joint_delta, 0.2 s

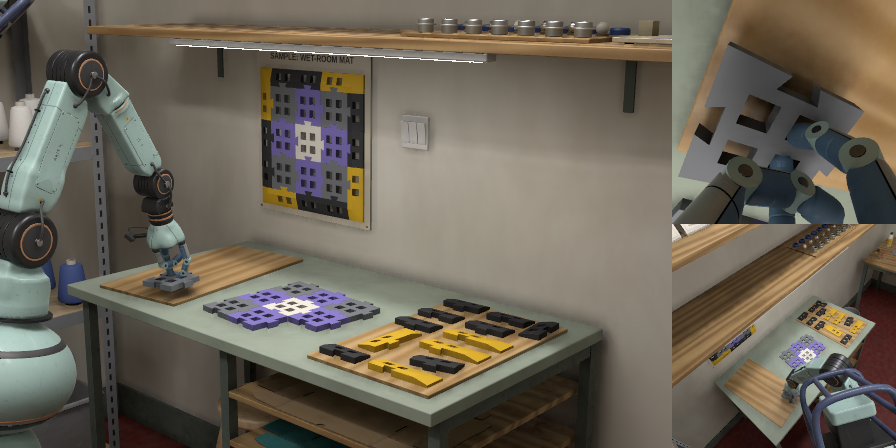R joints -6 11 127 -3 19 3, 398 46 53, 21 3 -98, 97 10 21, 20, tips 0 28 103, 12 4 148, -12 5 147. Torso joints 195. Base. Camera -1074 -1887 749, 71 66 -23, 68 -73 0

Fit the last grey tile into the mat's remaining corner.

R549482494537528432485t500500499i485499493m517498492 B500500500
